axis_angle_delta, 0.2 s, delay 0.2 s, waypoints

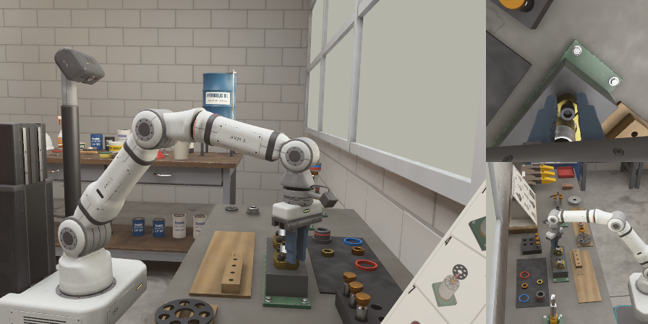R 667 -162 92, 0 0 -100, -65 -76 0, 21. Base. Camera 679 -957 397, -16 98 -13, 99 17 2

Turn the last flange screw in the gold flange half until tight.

position: 0.2 0.4 0.0; rotation: 0.00 0.00 1.00 37.3
base: 0.0 0.0 -0.1
